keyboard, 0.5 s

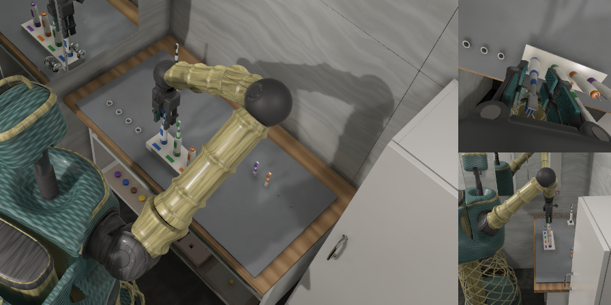R -29 1509 1143, 0 100 1, 75 1 -66, 34. Base. Camera 1688, 10 82 56, 99 -13 0

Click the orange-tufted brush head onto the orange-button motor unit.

> d11 r108 s5 e1
